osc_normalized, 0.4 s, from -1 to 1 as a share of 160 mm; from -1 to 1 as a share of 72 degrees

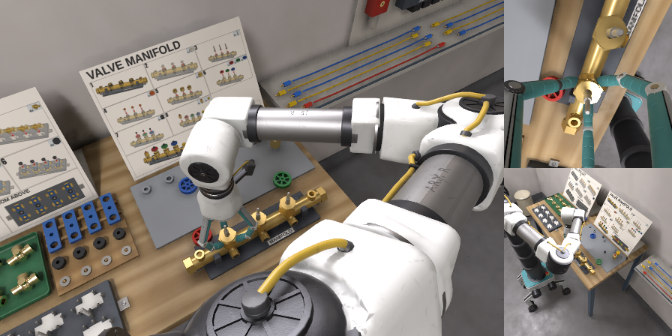R 339 -247 68, 0 0 -100, -100 6 0, 30, tips 0 -21 199, 19 10 199, -19 11 199. Base. Camera 10 -193 769, 55 -20 -81, -38 -92 -3

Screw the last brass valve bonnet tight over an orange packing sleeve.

[0.003, -0.004, -0.002, -0.001, 0.002, -0.637, 0.82, 0.000, 0.000, 0.000, 0.000, 0.000, 0.000, 0.000, 0.000, 0.000, 0.000, 0.000, 0.000]
